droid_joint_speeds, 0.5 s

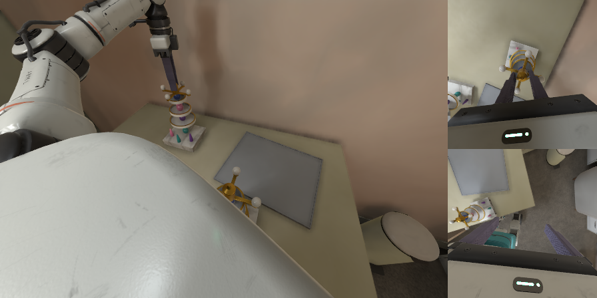R joints 157 38 -115 101 -37 102 -123, 325 -181 474, 0 0 -100, 0 -100 0, 128. L joints 116 78 -99 70 89 -108 131, 403 607 285, -1 0 -100, 63 77 0, 36. Torso joints 357. Base. Head 45 49. Camera 126 55 563, 47 46 -75, 70 -71 0

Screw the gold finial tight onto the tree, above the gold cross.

[0.00, -0.01, 0.00, -0.01, 0.00, 0.01, 0.00, 0.00, 0.14, 0.00, -0.17, 0.01, 0.03, 0.03, 0.91, 1.00, -0.003, 0.000, 0.000, 0.000, 0.00, 0.00]
